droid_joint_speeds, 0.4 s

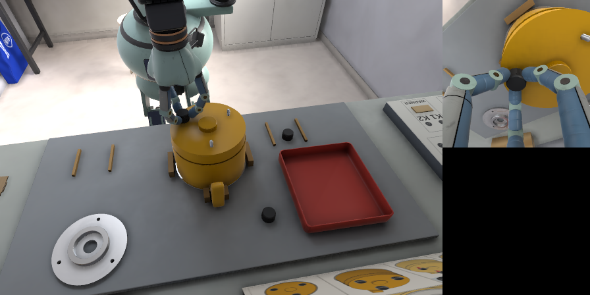R joints -4 20 111 -1 41 -21, 440 36 145, 1 0 -100, 90 44 1, 19, tips 0 -17 146, 15 8 146, -17 8 146. Torso joints 273. Base. Camera 881 53 518, -66 9 -74, 16 99 -2

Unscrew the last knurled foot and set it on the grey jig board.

[-0.01, -0.01, 0.01, -0.01, -0.01, -2.18, 0.97, 0.000, 0.000, 0.000, 0.000, 0.000, 0.000, 0.000, 0.000, 0.000, 0.000, 0.000, 0.000, 0.000]
